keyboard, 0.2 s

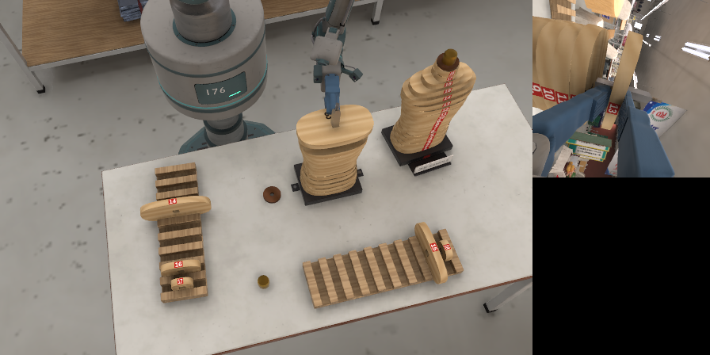R 119 996 724, -3 0 -100, 1 -100 0, 17. Base. Camera 1283, -4 88 48, 100 5 0

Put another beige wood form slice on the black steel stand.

> r1 x17
